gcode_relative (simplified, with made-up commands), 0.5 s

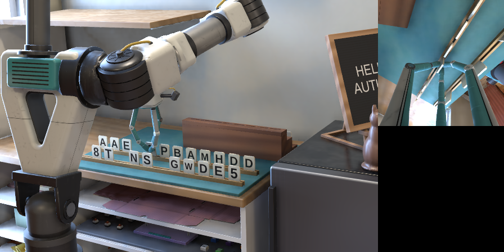R 520 31 48, 15 10 -98, -99 7 -14, 0, tips 0 -7 199, 4 4 199, -5 4 199. Base. Camera -1032 -938 615, 85 46 -27, 46 -89 -5

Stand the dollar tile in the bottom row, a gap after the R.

G91 G1 X-4.5 Y-1.1 Z19.0 A-1.3 B-5.7 C2.6 S13.5
M100 (thumb) 0.0 -0.6 1.4
M100 (index) 0.3 -0.9 0.8
